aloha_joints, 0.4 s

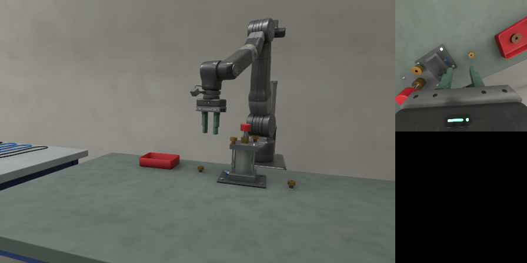R joints 18 17 99 0 64 6, 402 -179 175, 1 1 -100, -41 -91 -1, 40. Torso joints 446. Base. Camera 1301 32 300, -95 -28 -14, -28 96 3
[0.317, 0.298, 1.727, 0.008, 1.113, 0.104, 0.36, 0.446, 0.000, 0.000, 0.000]

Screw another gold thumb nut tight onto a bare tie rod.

[0.421, 0.465, 1.843, -0.001, 0.830, -0.428, 0.36, 0.446, 0.000, 0.000, 0.000]
